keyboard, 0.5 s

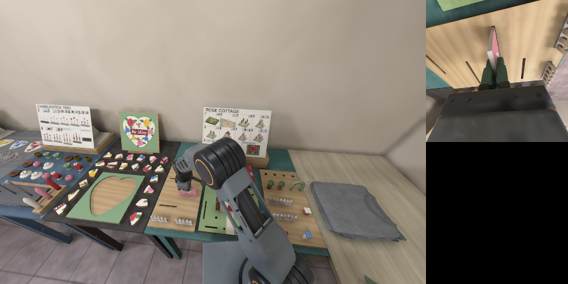R -138 684 408, 0 100 1, -11 1 -99, 6. Base. Camera 766, 0 66 75, 100 0 0

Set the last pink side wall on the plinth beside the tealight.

> r10 x6
